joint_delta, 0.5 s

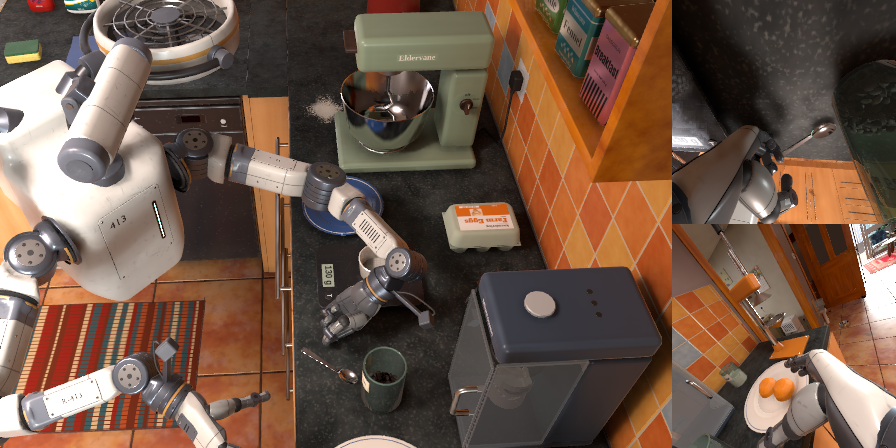R joints 59 54 -56 118 24 -54 132, 564 -112 152, 57 74 -37, 79 -61 -1, 96, tips 15 -12 123, 21 106 124, 4 106 125, -13 107 122, -28 104 102. L joints 75 36 -68 56 118 -103 111, 474 108 46, -24 -95 -18, 29 -25 92, 6, tips 18 -30 107, 18 -64 107, 6 -39 82, -11 -40 78, -21 -40 57. Torso joints 534. Camera 921 -368 1112, -44 50 -75, 75 66 1

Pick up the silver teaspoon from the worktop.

R501500500500501500500500t500500500 L529509487556460505539512t499504500i498488501m500496493r502499489l500501503
